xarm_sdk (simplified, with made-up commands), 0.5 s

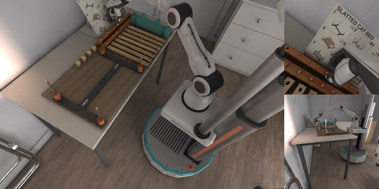R 865 -160 851, 1 1 -100, 99 16 1, 31, tips 22 41 176, 33 93 178, 9 93 178, -14 57 94, -30 55 84. Base. Camera 60 635 1617, 27 -46 -84, -79 -61 8
arm.set_servo_cartesian([865.0, -160.1, 851.3, 179.6, -0.4, 99.4])
arm.set_gripper_position(192)
arm.move_thumb(21.5, 40.6, 176.4)
arm.move_index(33.2, 92.7, 177.7)
arm.move_middle(8.9, 92.7, 177.7)
arm.move_ring(-13.9, 57.0, 93.9)
arm.move_little(-29.8, 55.1, 84.3)
base.move(0.0, 0.0, 0.0)

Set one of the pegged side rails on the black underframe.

arm.set_servo_cartesian([863.9, -159.8, 822.5, 179.7, -0.4, 99.5])
arm.set_gripper_position(191)
arm.move_thumb(20.8, 40.1, 176.5)
arm.move_index(33.3, 93.1, 178.0)
arm.move_middle(8.8, 93.0, 178.0)
arm.move_ring(-14.0, 57.8, 93.5)
arm.move_little(-29.5, 55.1, 84.3)
